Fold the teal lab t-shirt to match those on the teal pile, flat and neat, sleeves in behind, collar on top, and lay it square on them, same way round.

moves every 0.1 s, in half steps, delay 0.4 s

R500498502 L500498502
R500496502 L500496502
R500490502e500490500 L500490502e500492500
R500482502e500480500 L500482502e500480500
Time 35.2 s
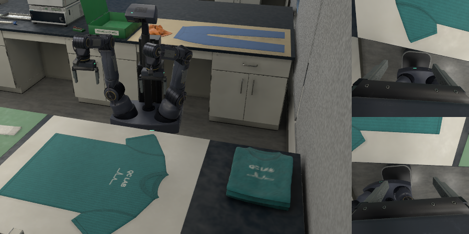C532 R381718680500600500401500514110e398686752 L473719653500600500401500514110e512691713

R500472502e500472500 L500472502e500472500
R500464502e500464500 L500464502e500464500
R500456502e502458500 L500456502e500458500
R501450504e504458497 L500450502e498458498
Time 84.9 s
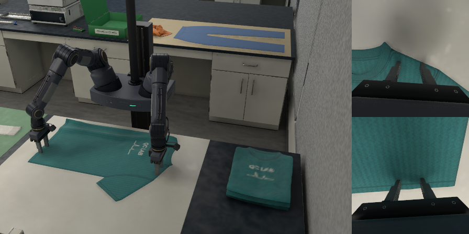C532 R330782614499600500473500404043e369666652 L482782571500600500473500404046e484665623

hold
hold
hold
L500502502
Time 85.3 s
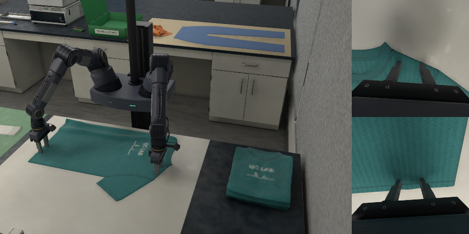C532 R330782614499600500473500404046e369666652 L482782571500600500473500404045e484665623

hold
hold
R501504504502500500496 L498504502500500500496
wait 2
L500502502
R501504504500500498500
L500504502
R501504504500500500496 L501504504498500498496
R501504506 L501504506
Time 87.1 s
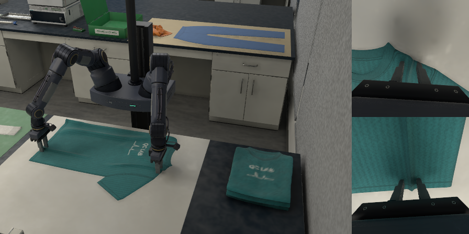C532 R330782615500600500473500404030e368665652 L482782572500600500473500404030e484664624

R502504508502500500496 L504504507500500500496
R502504510 L504504509
R502506510500500500495 L502504510500500500496
R502504510 L502504510
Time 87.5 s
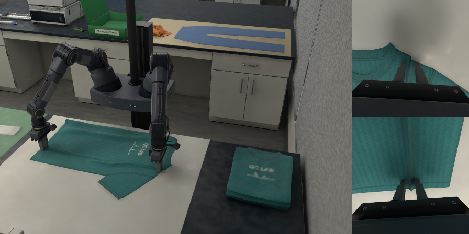C532 R331782616500600500473500404022e368665653 L482782573500600500473500404022e484663624

R502504510500500500493 L504504507500500500493
R504504509502500500493 L504506507500500500493
R504506511 L504504509
R503504514 L505504513
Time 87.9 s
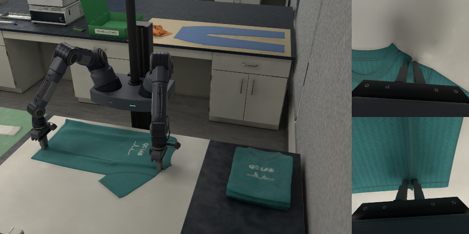C532 R331782617499600500473500404014e368664653 L482782574500600499473499404014e484663624

R503504514 L505504513
hold
hold
L501504504
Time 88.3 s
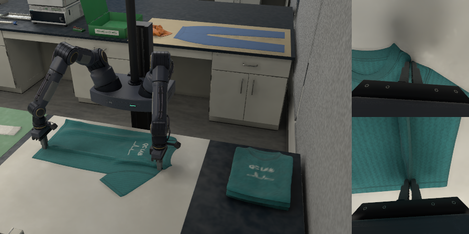C532 R331782618499600500473500404005e369663653 L483782575499600499473499404006e485662625

hold
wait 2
R501502506 L501502504
R501500506 L501500504
hold
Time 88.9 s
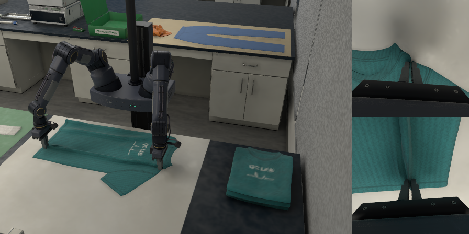C532 R331782619499600501473500404005e369663653 L483782576499600499473499404006e485661625

R501500504 L501500504
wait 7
R500500502500500500504 L500500502500500498504
hold
L500500502500500500500
hold
hold
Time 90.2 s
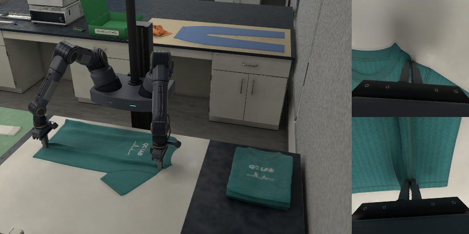C532 R332782619500600501473501404005e369663653 L483782576500600499473499404006e485661625

R500500502500500500495 L500500502500500500495
L500500502500500500495
L500500502500500500495
hold
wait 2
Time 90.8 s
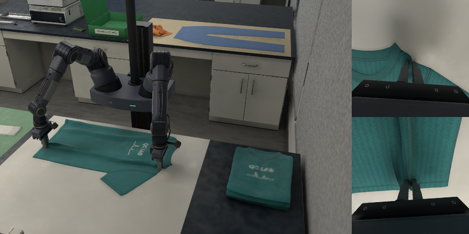C532 R332782619500600501473501404009e369663653 L483782576500600500473499404009e485661625

hold
hold
hold
hold
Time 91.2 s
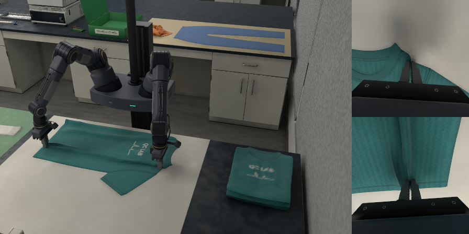C532 R332782619500600501473501404004e369663653 L483782576500600500473500404004e485661625

R499494506 L504492507
R500486512498500498500 L504486511
R501482516 L505482515
R503482516 L505480515502500498500
R503480516 L506480517
R504478518 L504480518
R504476520 L506476519
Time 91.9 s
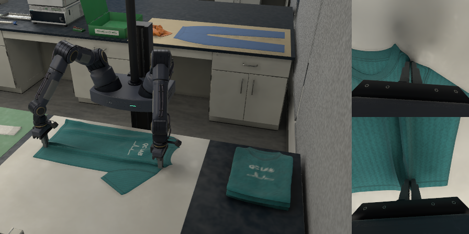C532 R332780621500600500473500404004e368660655 L484780578500600500473500404004e485659627

R504476522 L506474521
R505474524 L507472523
R507472525 L505470525
R508468529 L508468529
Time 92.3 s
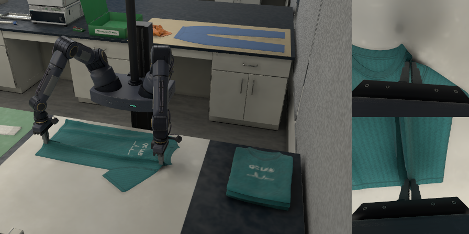C532 R333776624500600500473500404004e369656658 L485776581501600500473501404004e485655629

R508466531 L509468533
R509464533e513470524 L509464533
R507464535e513470526 L509462535
R510462537e512466530 L510460537
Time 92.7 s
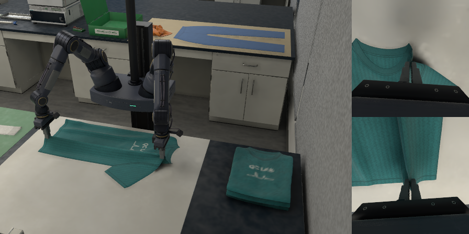C532 R334770629500600500473500404004e370649663 L486770586501600500473501404004e487648634

R510460539e511464534 L510460539
R510458541e512464538 L510458541
R510456541e512466540 L511458543
R511456543e513466544 L511456543
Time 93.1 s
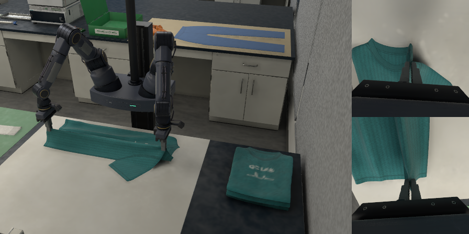C532 R336763635500600500473500404004e372642669 L488763593501600500473500404004e489641642

R511456543e514466546 L510456541
R510458541 L512458540
R510458541 L513458542
R510460541 L510460541
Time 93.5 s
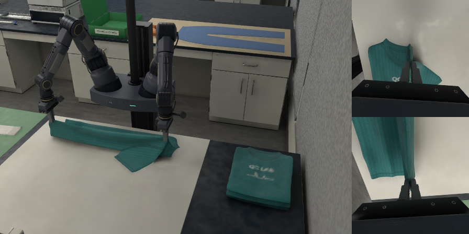C532 R338754644500600500473500404004e375633679 L490754601501600500473500404004e492633651

R510460541 L510460539
R510462539 L510462537
R510462537 L510462537
R509466533e510484549 L509464533
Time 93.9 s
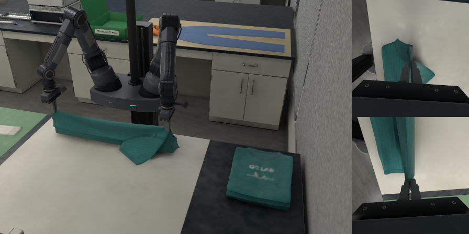C532 R340745652500600500473500404004e377626690 L493745610501600500473500404004e496627663

R507468533e508486547 L509466533
R506470531e504488548 L508470531
R508472529e502490549 L508472529
R508476527 L507474525
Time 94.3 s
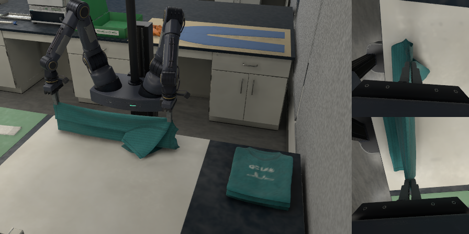C532 R343737660500600500473500404004e379622702 L495737617501600500473500404004e501624675

R507476523 L505476525
R504478522 L505480524
R504480522 L504480522
R504482520 L506482517
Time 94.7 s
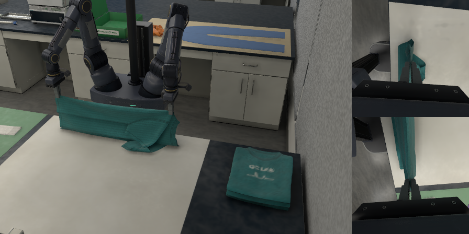C532 R344731666500600500473500404004e380619713 L497731623501600500473500404004e507623684

R504484518500498500500 L506482517
R504484518 L506484517
R505486515 L503486516
R504490509 L502490510
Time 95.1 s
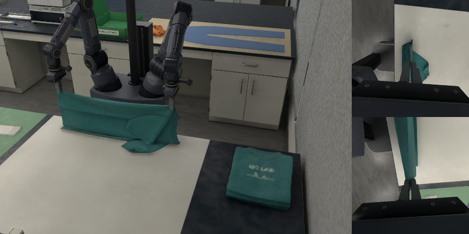C532 R346726671500600500473500404004e380618721 L498726628501600500473501404004e511623691

L501496504
hold
hold
hold
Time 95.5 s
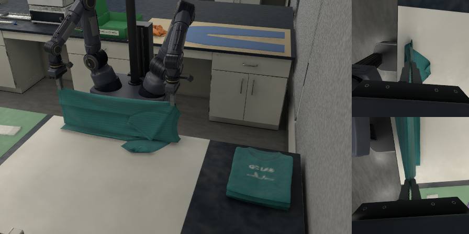C532 R347723673500600500474500404004e383618724 L499724631501600500473501404004e514624695

hold
hold
hold
hold
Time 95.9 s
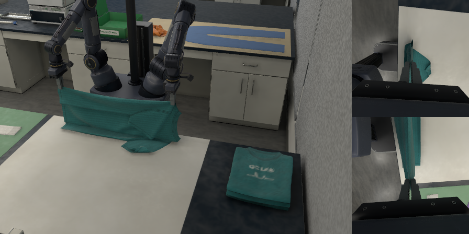C532 R347723674501600500474500404004e383618724 L499723631501600501473501404004e514624695

hold
hold
hold
hold
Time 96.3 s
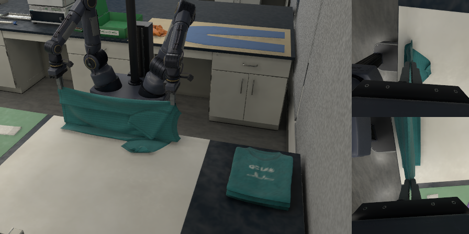C532 R347723674501600500474500404004e383618724 L499723631501600501473501404004e514624695

hold
hold
hold
hold
R498502500 L500502500
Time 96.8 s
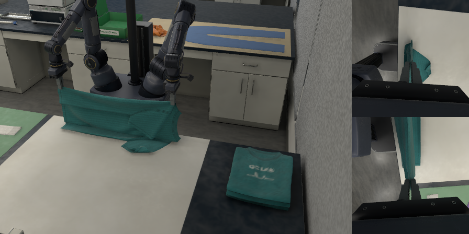C532 R347723674501600500474500404004e383618724 L499723631501600501473501404004e514624695

R495516487502500500500 L495516487
R490530471e470504453 L492530471502500500500
R486540460504502499500e490508420 L488540462506500499500
R486546454506500499500e496516401 L489548455506500499500
R486552452506500499500 L488550451506500499500
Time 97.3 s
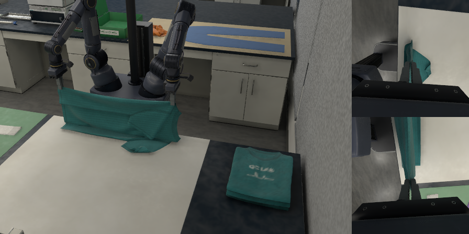C532 R346725673501600501474501403004e381618723 L499725630501600500473501404004e513623693

R486554452506500499500 L486552452505500497500
R486552452507500496500 L486552452507500496500
R486552452507500496500 L486552452508500498500
R486552452510500498500 L486552452510500498500
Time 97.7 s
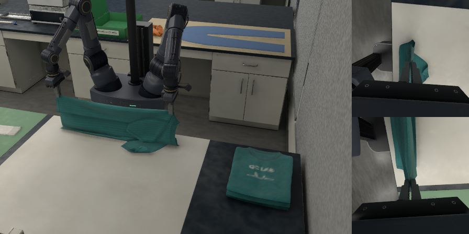C532 R344733664501600505474505404004e379620709 L496733621502600505473505404004e504623680

R486552454510500498500 L486552454510500498500
R486552452512500498500 L488552451511502496490
R486550452511500496500e492564422 L488550451511500496500
R486550452511500496500 L486550452512500498500
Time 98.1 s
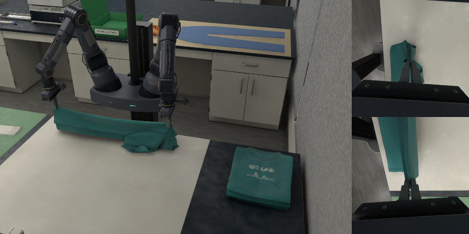C532 R340746652504599512474513404004e377631682 L493746609504599512474513404004e492630655

R486550454514500497500 L486550454514500497500
R486550454514500497500 L486548452513500495500
R486550452516500497500 L486550450515500495500
R486548450517500494500 L488548451517500494500
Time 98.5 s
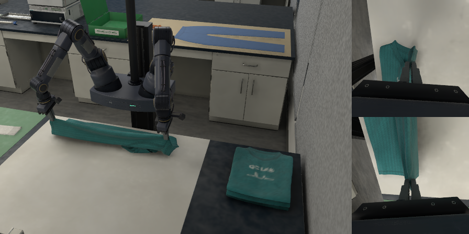C532 R337758641507597521474522406004e374644666 L490758598506598521474522406004e485643639

R488548449517500494500 L488548451519500494500
R487544456517502494500 L488544453518500496500
R489536466518500496500 L488536464516500497500
R492526473514500497500 L492526473513500495500
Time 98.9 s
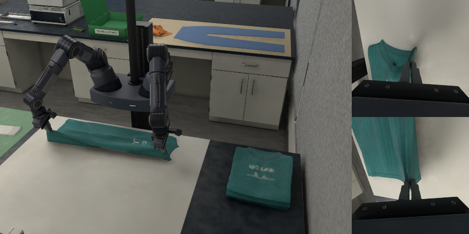C532 R334769630510594533475534409004e370662654 L487769588510594533475534409004e480660626

R496518480510500498500 L494518483511500496500
R496512489507500496500 L498512488508500498500
R496508493 L499508494504500499500
R499504496502500500500 L498504498504500499500
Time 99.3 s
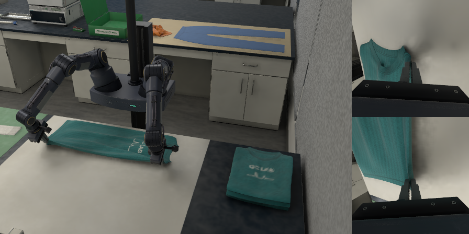C532 R332777622513589545476546415004e365681647 L484777579513589544476546415004e477680618

L500500500
hold
hold
hold
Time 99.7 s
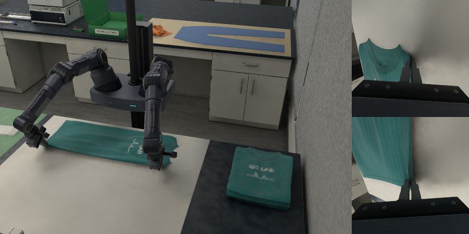C532 R331779619514587548477550416004e363687646 L483779577514586548477550417004e476688616

R498500500 L500498500
R498500498 L499498496
R499500496 L497498495
R499498494 L496498493
R498498492 L496500493
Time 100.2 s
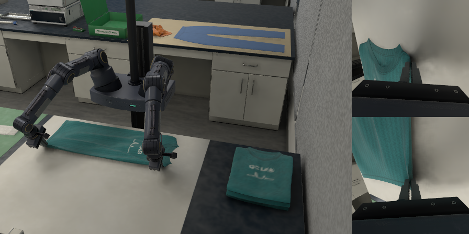C532 R331779619514587548477550417004e362688646 L484779576514586549477551417004e477689616

R496500493 L498500492
R497500495 L499498494
R499500496 L499498496
hold
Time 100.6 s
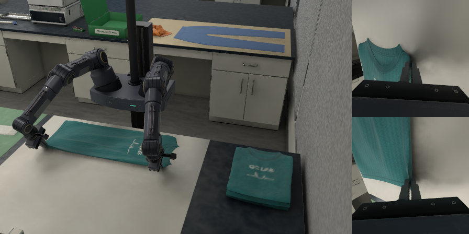C532 R331779618514587548477550417004e362690646 L483779574514586549477551417004e476692615

hold
hold
hold
R500494502 L500496502
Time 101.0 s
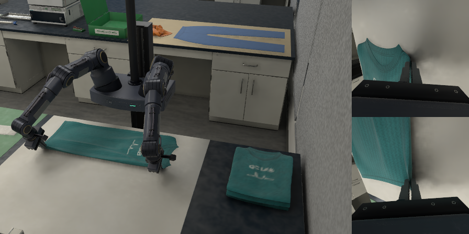C532 R330779616514587548477550417004e361692646 L483779573514586549477551417004e477694615

R500492502500500500518 L500494502500500500518
hold
L499496504
hold
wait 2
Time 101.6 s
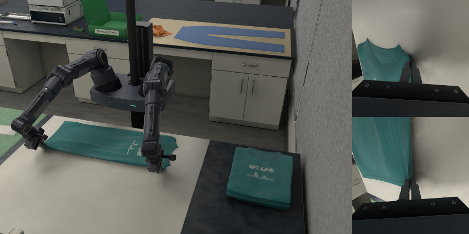C532 R330779616514587548477550417004e361691646 L483779573514586549477551417004e477694615

hold
hold
R496492493496500501500 L498492492494500501500
R494486483492500502500 L496486482490500502500
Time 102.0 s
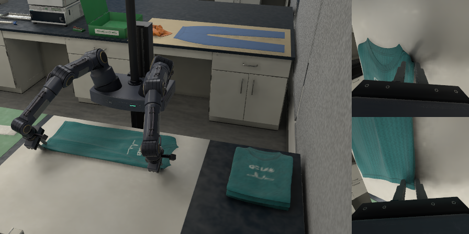C532 R330779616514587548477550417022e361691646 L482779573514586549477551417022e477693615

R494480479488500502500 L494480481488500502500
R496478480485500505500e510476500 L495476485486500503500
R497468484481500506500e517452505 L495468487481500506500
R498460488477500507504e520434510 L498460490477500507504
R497452496477500507500e524426516 L499452496477500507500
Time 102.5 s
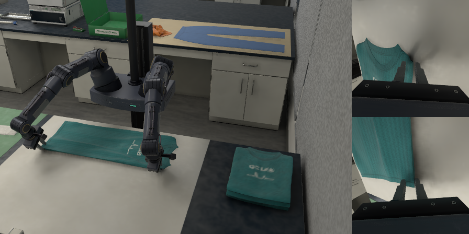C532 R329777614513588545477547415022e360690647 L482777570513588545477547415022e477691615

R501448506477500507511 L501448506477500507511
R506440517477500507500 L504442518477500507500
R508438531478500504507 L508438531478500504507
R511442543480500504500 L511440543480500504500
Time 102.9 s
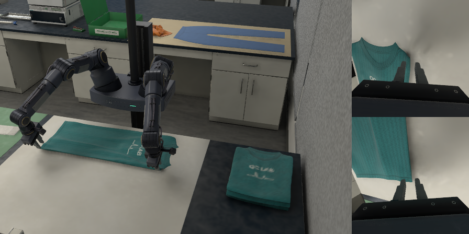C532 R329770610509594532475533409022e365676649 L481770567509594532475533409023e478676619

R512448549485500505505 L512446547484500503506
R514454550487500505500 L512454549487500505500
R514460548488500502504 L512460551489500504504
R512468549490500502500e514450546 L514466550490500502500
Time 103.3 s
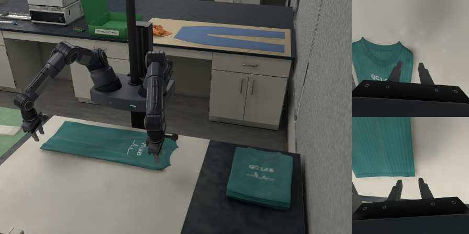C532 R330758614505599516474516405040e370655658 L482758571505599516474517405040e481654630

R512472551492500502503e515456544 L514470550492500502503
R514476550494500501500 L512476549494500501500
R512480547496500503500 L512482547496500501500
R510486541 L510486541496500501500
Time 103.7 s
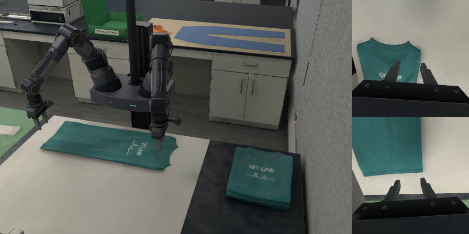C532 R333749624502600506473506404049e373641669 L485749582502600506473506404050e486640642

R510490537498500500504 L510488537498500500503
R508492531 L509492533
R508492529 L506494529500500500500
R506496517 L504496518
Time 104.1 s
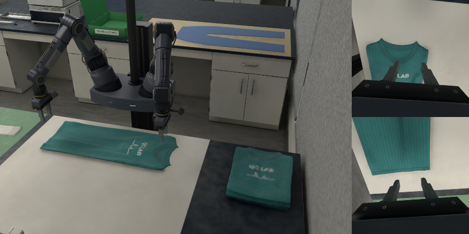C532 R335745633501600501473502404052e375635677 L487745590501600502473502404053e488635649

hold
hold
hold
R509498506500504500500 L492498502500506500500
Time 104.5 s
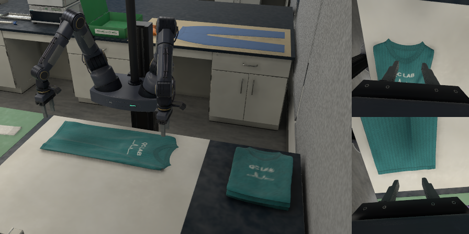C532 R337743641501600500473501404056e375631683 L489743598501600500473501404056e491631655

R518498511498510500500 L484498499500512500500
R525498513498514500500 L477498499500514500500
R525498513500516500500 L475500497500514500500
R527500513500516500500 L473500497498516500500
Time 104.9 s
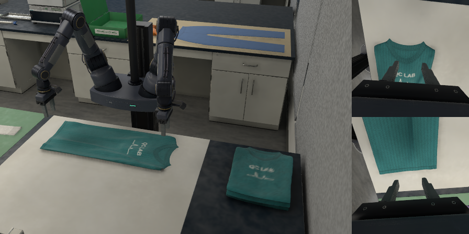C532 R337743641501600501473501404056e376630683 L489743598501600501473501404056e491631655

R531500512500518500500e529498500 L471500496498518500500
R533500514500520500500 L467500497500520500500
R538502515500520500500 L465502497500522500500
R540502516500522500500 L461502498500524500500
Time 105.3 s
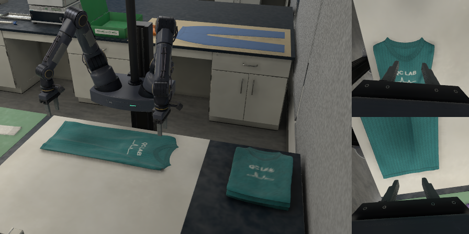C532 R343743643500600500463500407056e379629685 L484743597501600501463501407056e489631654

R544502517500526500497 L458502496500524500497
R549504519500528500500 L452502496500528500500
R552506516500528500500 L448504496500530500500
R556506515500530500500 L445506499500530502500
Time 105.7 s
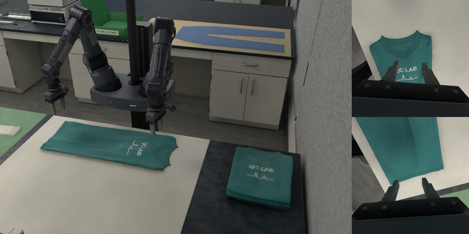C532 R350743645500600500450500414056e386628687 L477744596501600500449501414056e487632653

R560506516500534500500e557504507 L442508498500532502500
R563508518500534500500 L440510498500534500500
R564510515500534500500 L436512499500536500500
R566512515500536500500 L433512501498536500500
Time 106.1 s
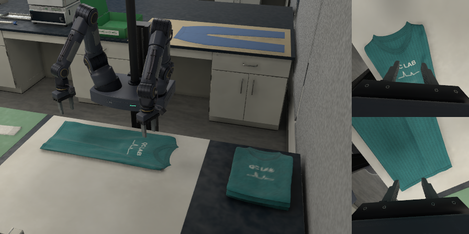C532 R359744648500600500435500424053e392627689 L468744595501600500434501425053e484633651

R568514515500536500500 L433514501498536500500
R568516515500536500500 L431516502500536500500
R568516511500536498500e564520511 L433518501500536500500
R567516509500536498500e562522512 L433516503500536500500
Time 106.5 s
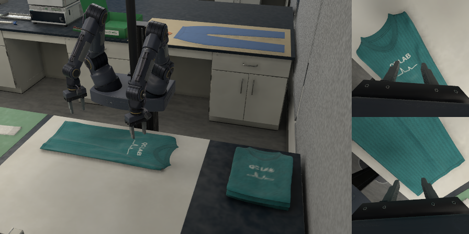C532 R374747651499600500416499446053e407628692 L453747594501600500416501446053e477636647

R567516507500534500500e558524513 L434518505500534500500
R564518505500532500500e554524513 L436518505500532500500
R560518504500532498500e551526512 L438520505498532502500
R560522504500532498500 L438522507498532502500
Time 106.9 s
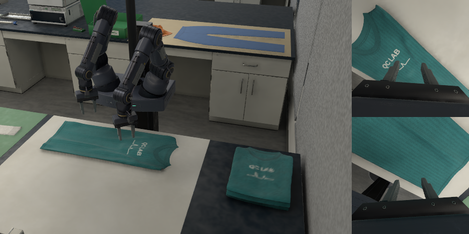C532 R389750653499600500405499470053e421632695 L439751594501600500405501470053e470641643

R562526504500532500500 L438526509500532500500
R560532502500530500500 L438530509500530500500
R559536498500528498500 L438536509500530500500
R551538498500524498500 L446538507498526500500
